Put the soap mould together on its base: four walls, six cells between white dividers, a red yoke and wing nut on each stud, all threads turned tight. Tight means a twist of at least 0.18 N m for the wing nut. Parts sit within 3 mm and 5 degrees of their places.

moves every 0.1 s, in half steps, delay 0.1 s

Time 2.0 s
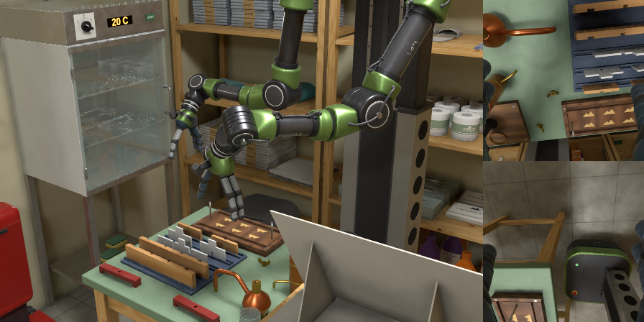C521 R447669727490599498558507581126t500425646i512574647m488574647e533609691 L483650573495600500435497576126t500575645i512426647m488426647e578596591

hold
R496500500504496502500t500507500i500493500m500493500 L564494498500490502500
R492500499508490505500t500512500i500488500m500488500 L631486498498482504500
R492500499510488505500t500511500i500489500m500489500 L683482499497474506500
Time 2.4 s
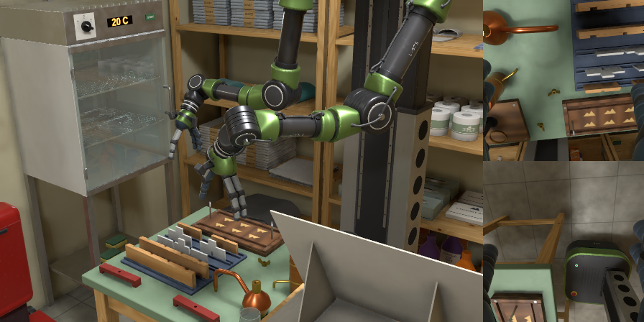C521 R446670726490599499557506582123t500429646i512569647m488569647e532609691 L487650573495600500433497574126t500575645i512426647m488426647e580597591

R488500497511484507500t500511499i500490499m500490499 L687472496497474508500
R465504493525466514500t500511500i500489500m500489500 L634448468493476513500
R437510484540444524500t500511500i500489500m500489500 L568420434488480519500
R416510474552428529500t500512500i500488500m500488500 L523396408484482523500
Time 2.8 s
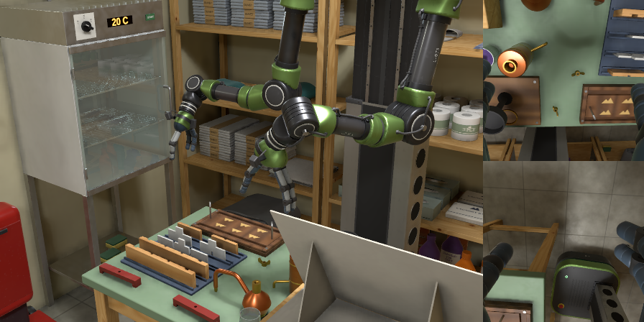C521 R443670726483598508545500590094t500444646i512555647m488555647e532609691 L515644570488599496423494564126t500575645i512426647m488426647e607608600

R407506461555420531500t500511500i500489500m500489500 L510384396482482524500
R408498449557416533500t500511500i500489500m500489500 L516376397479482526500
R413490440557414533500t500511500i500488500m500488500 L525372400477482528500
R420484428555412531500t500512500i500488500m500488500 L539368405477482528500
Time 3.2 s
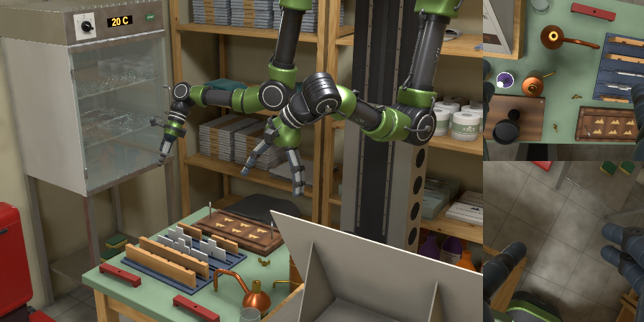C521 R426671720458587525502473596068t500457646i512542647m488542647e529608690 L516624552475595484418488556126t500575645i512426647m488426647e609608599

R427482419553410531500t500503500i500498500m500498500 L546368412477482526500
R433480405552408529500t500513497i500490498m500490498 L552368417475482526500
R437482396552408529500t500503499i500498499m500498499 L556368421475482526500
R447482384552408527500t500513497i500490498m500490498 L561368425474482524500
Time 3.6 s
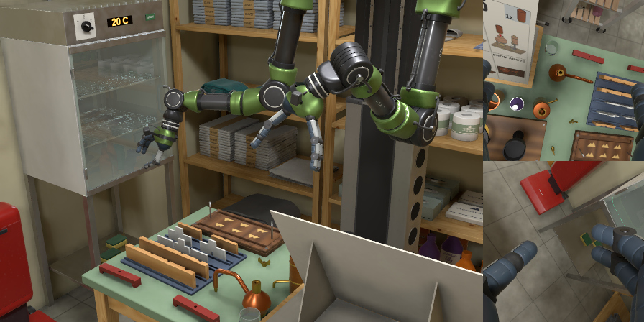C521 R412668705431569520463442572046t500469645i512532646m488532646e528608687 L523602537463587468415482549126t500575645i512426647m488426647e609607595

R457484377552408527500t500499501i500501501m500501501 L569368432474482524500
R470484373552408525500t500497501i500500501m500500501 L578370441472482523500
R480486368550408525500 L585370448472482523500
R493490365550408525500 L588372458472482521500
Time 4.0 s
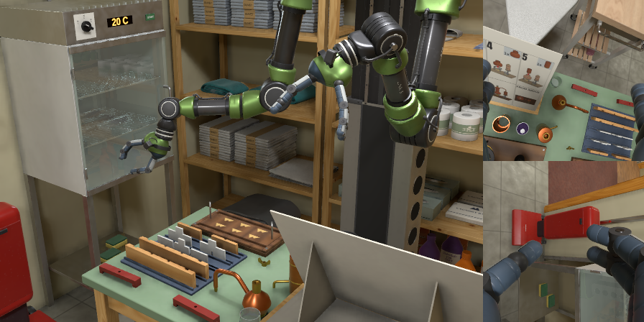C521 R404665684416554497447419524043t500470645i512530646m488530646e527608685 L535579525455575451413476544126t500575645i512426647m488426647e609606590

R501494363550406523500 L588380466474482520500
R513500365552406521500 L571406476478486516500
R523502366552406521500 L550434485485490511500
R532508370552408521500 L527464490
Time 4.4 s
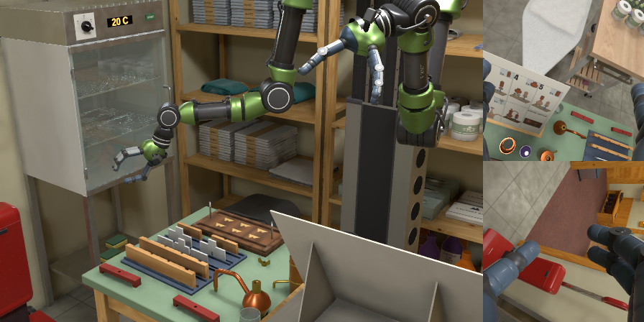C521 R404665659420549466460413471045t500468645i512530647m488530647e527608682 L548560519453561437412472539126t500575645i512426647m488426647e610605585

R542512375552408521500 L512482497496498502500
R549516382552408521500 L506494499
R555518389552408519500
R562520397554408519500
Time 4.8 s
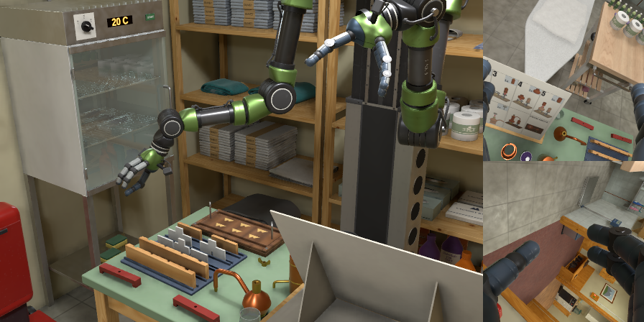C521 R412667637439555442498426432045t500468645i512530647m488530647e527608680 L550556517453559434412472539126t500575645i512426647m488426647e610605582

R565522406554408519500
R566526416556410519500
R567528424556410521500
R567528432558410522500
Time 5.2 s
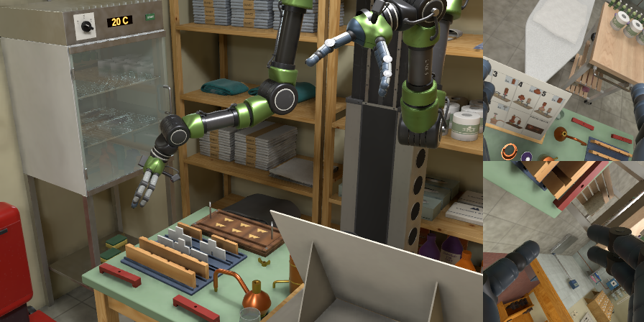C521 R423672621466570437545454424045t500468645i512530647m488530647e528608678 L550556517453559434412472538126t500575645i512426647m488426647e610605582

R566526440558410522500
R561524449558412522500
R556522455558414522500
R552520461560414524500
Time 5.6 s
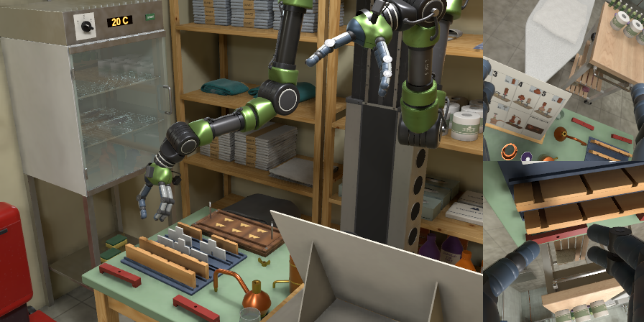C521 R434677611486587453585486449045t500468645i512530647m488530647e528608675 L550556517453559434412472538126t500575645i512426647m488426647e610605582

R548518464562414524500
R541514468562414526500
R537510469562416526500
R531508469562416526500
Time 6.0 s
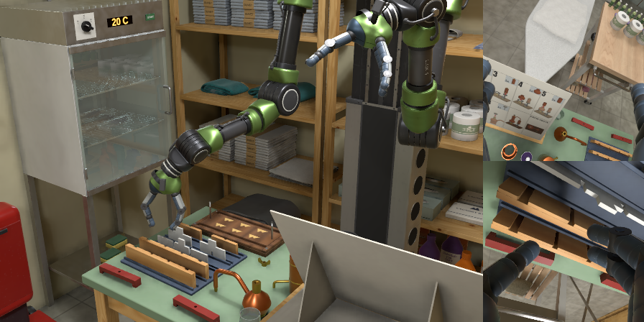C521 R442680605489598482599510497045t500468645i512530647m488530647e528608672 L550556517453559434412472538126t500575645i512426647m488426647e610605583

R527504466564418524500
R521504464564420522500
R518504461563422518500
R515512465557432509500
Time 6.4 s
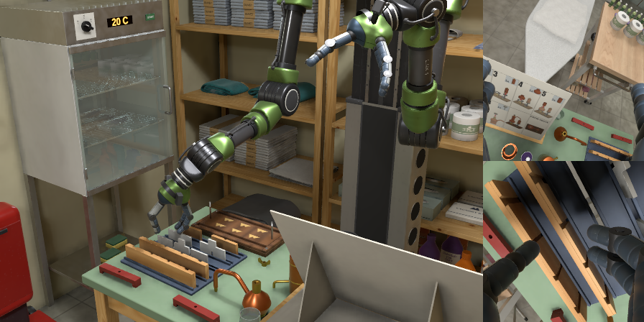C521 R447682600477597511586515549045t500468645i512530647m488530647e528607667 L550556517453559434412472538126t500575645i512426647m488426647e610605583

R513516471550444501500
R510518481537464493500
R507518491523478488500
R504510496513490491500
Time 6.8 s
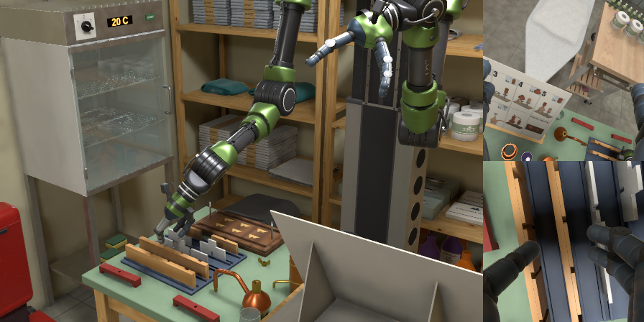C521 R448684595470590530567498574045t500468645i512530647m488530647e525605659 L550556517453559434412472538126t500575645i512426647m488426647e610605583

R502504500
hold
hold
hold
hold
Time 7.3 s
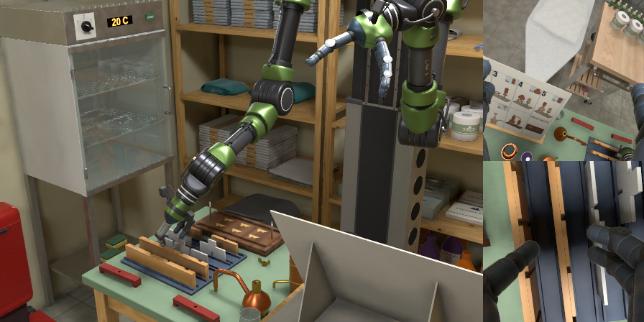C521 R449686595472590533564493576045t500468645i512530647m488530647e523603657 L550556517453559434412472538126t500575645i512426647m488426647e610605583

hold
hold
R502498504
hold
hold
R502498502
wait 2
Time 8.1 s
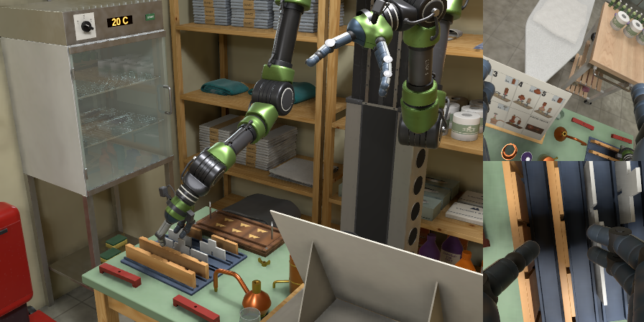C521 R449686595472590533564493576045t500468645i512530647m488530647e523604657 L550556517453559434412472538126t500575645i512426647m488426647e610605583

R502506502t500504500i500495500m500495500
R502514500
R500524500t500504500i500495500m500495500
R500534500t500504500i500495500m500495500
R500540500t500504500i500495500m500495500
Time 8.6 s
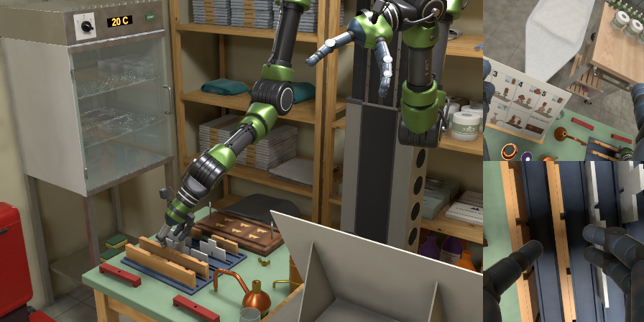C521 R449688595472590533564493576037t500472645i512526647m488526647e522603656 L550556517453559434412472538126t500575645i512426647m488426647e610605583

R502544502t500504500i500495500m500495500
R502540502t500504500i500495500m500495500
R502532502498500500500t500504500i500495500m500495500
R502520502t500504500i500495500m500495500
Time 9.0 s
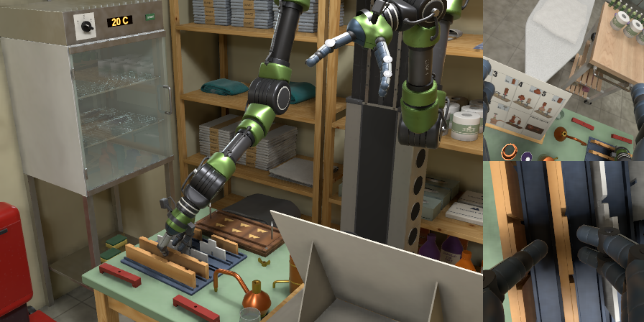C521 R449695595472590533565493576027t500477645i512520647m488520647e520601652 L550556517453559434412472538126t500575645i512426647m488426647e610605583

Rt500504500i500495500m500495500
Rt500504500i500495500m500495500
Rt500504500i500495500m500495500
Rt500504500i500495500m500495500
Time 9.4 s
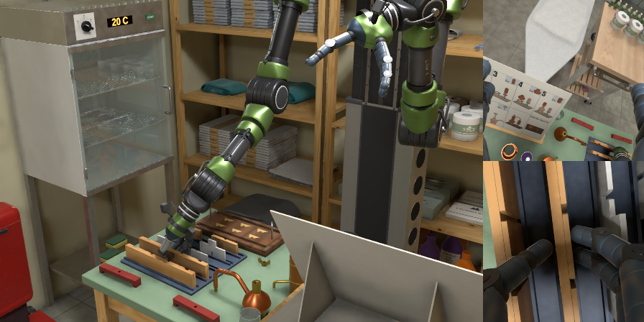C521 R449698595472590532565493576016t500482645i512514647m488514647e519600651 L550556517453559434412472538126t500575645i512426647m488426647e610605583

Rt500504500i500495500m500495500
Rt500501499i500498499m500498499
Rt500507497i500494497m500494497
R500494502t500513494i500491495m500490495
R500484502t500514494i500490495m500489495
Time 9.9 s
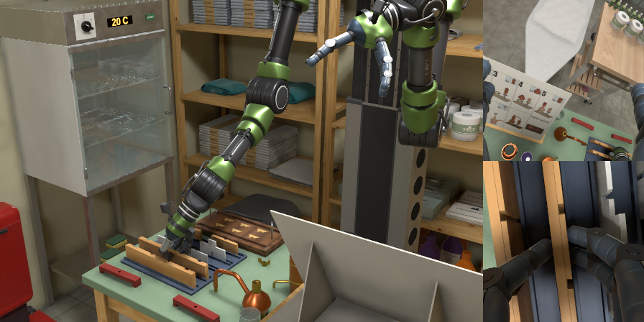C521 R449698595472590532565493576011t500484645i512511647m488511647e519600651 L550556517453559434412472538126t500575645i512426647m488426647e610605583

R504464504i500490496
R509436507496502502500
R526412519490502503500
R547398535479502506500
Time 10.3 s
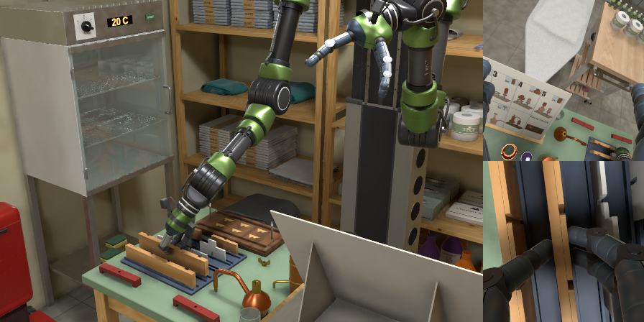C521 R449693595472590532565494576009t500485644i512511646m488511646e521603655 L550556517453559434412472538126t500575645i512426647m488426647e610605583

R567402555473502508500
R585418574471500507500
R596448587476498504500
R601482596486494501500
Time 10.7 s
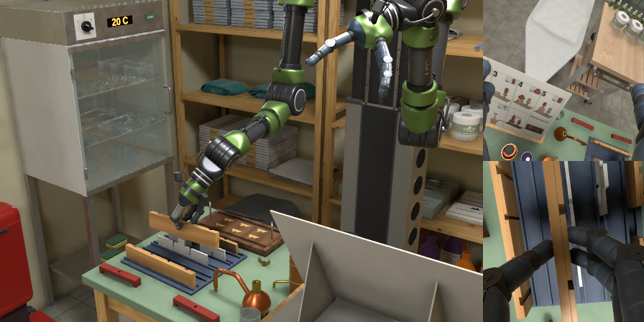C521 R459677603469593519565507575009t500485644i512511646m488511646e536609675 L550556517453559434412472539126t500575645i512426647m488426647e610605583

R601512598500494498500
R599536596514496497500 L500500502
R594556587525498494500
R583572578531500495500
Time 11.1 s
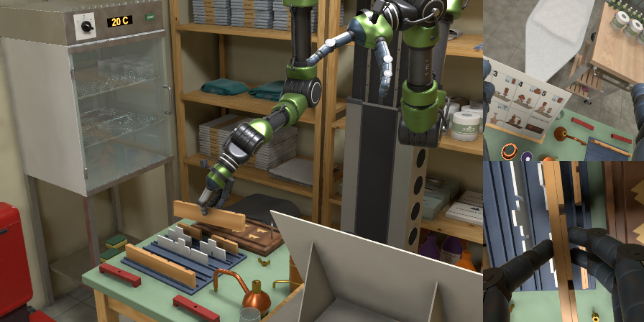C521 R476677619468594515563509577009t500485644i512511646m488511646e550608696 L550556517453559434412472538126t500575645i512426647m488426647e610605583

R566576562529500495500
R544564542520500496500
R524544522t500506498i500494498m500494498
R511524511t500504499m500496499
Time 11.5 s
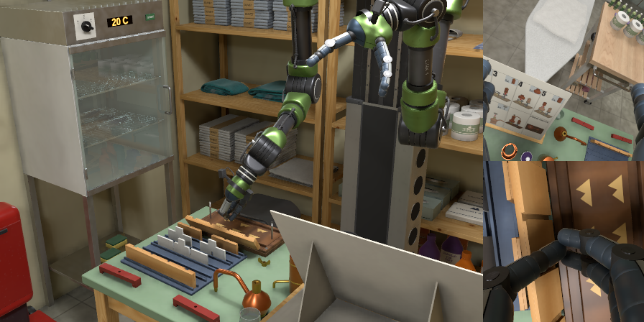C521 R488689630470591530563495578000t500494640i512503643m488503643e550608701 L550556517453559434412472538126t500575645i512426647m488426647e610605583

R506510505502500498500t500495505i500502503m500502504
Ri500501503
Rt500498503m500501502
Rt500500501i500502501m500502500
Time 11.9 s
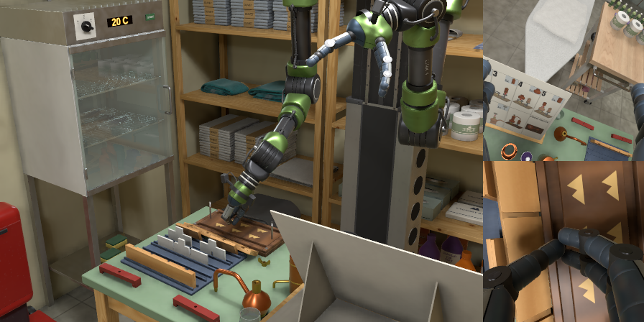C521 R489692631471590532563493578000t500491644i512504646m488505646e550608700 L550556517453559434412472538126t500575645i512426647m488426647e610605583

R500488502500502500500t500491500i500513500m500512500
R500470502500506500500t500483500i500521500m500520500
R498436502500524496500i500518500
R494402499499548492500
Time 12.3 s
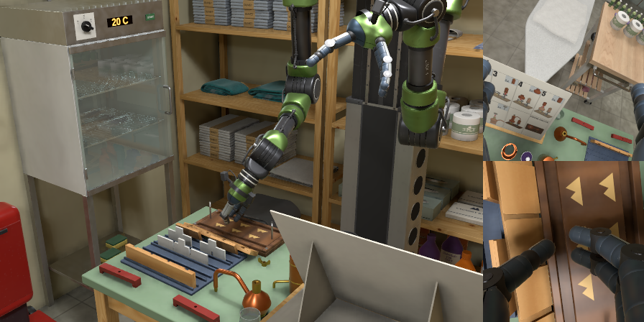C521 R489689632472591532564492576021t500480645i512518646m488518646e550608701 L550556517453559434412472538126t500575645i512426647m488426647e610605583

R488392499497574488500
R486408499498594484500
R484436500496608482500
R484460502494614483500
